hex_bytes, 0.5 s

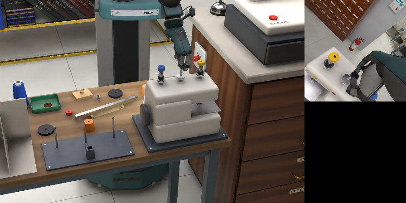R 114 835 1454, -3 99 10, 32 10 -94, 8, tips 18 31 106, 18 63 107, 7 44 63. Camera 1090, 1 56 83, 100 -2 0

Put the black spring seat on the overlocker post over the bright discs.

803814866800800800FFF800800800800800800800800800
